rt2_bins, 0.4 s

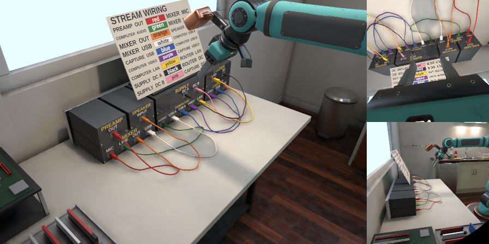R 714 -25 306, 53 1 -85, -2 100 0, 60. Camera 201 656 677, 56 -62 -56, -74 -67 0

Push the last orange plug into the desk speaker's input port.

1 128 128 128 128 128 128 116
